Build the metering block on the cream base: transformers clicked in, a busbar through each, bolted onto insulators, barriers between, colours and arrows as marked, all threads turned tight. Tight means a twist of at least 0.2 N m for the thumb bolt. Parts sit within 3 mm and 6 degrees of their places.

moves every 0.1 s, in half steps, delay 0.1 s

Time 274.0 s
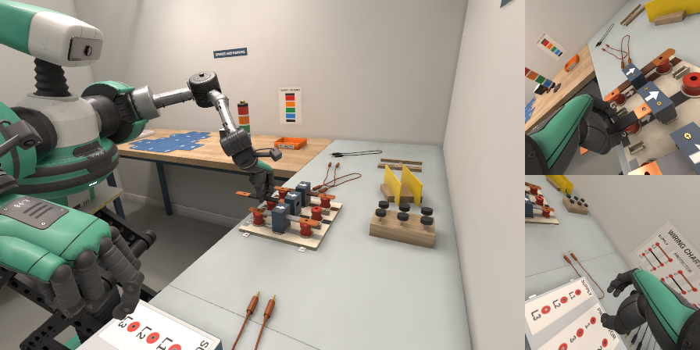C521 R459553310500600500600500503040t515519624i524574625m506574626r490541566l478539560e356477315 L500588445497600501455500410016t515469624i524438625m506438625r490458556l478458551e456510493

L500500500t500499500i500501500m500501500
Lt500501500i500499500m500499500
Lt500501500i500498500m500498500
Lt500502500i500497500m500497500
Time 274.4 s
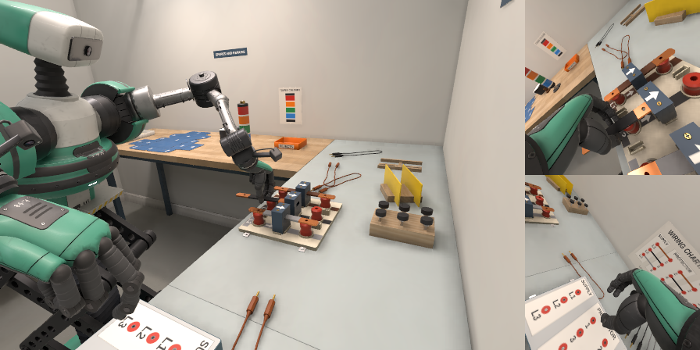C521 R459553310500600500600500503040t515519624i524574625m506574626r490541566l478539560e356477315 L500588445498600501455500410019t515471624i524437625m506437625r490458556l478458551e456511493

Lt500503500i500497500m500497500
Lt500504500i500495500m500495500r500500503l501502502
Lr500501504l500501503
Lt500502500r500503504l501502506
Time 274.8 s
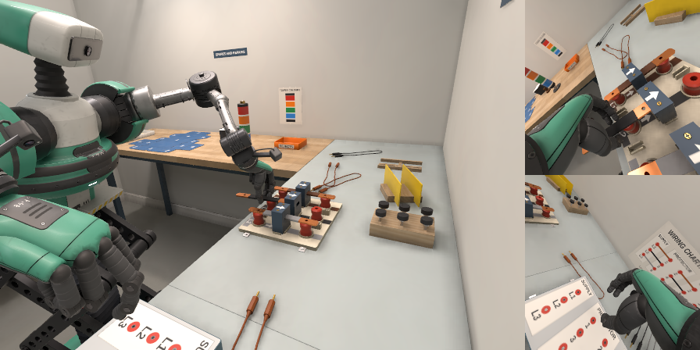C521 R459553310500600500600500503040t515519624i524574625m506574626r490541566l478539560e356477315 L500588445498600501455500410026t515474624i524433625m506432625r490458557l478459552e456510493

Lr500501505l500501503
L490498505t500501500
L475500513r500500504l501501503
L459500522500502500500r500500502l501501503
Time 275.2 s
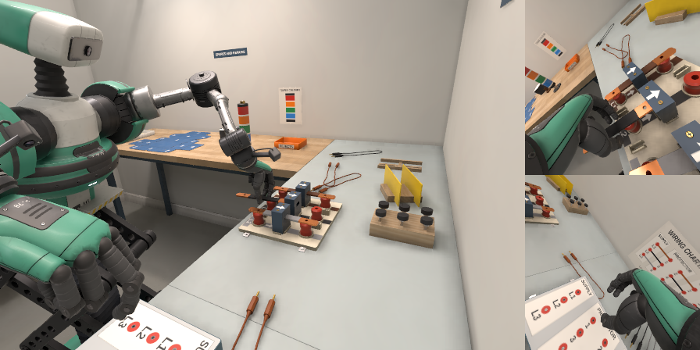C521 R460553310500600500600500503040t515519624i524574625m506574626r490541566l478539560e356477315 L499588445498600501455500410029t515475624i524431625m506431625r490459563l478460556e456510493

L448502528r500500502e488486537
L444500530499502499500r500500502l500500502
L445500528l500500501
L449502527
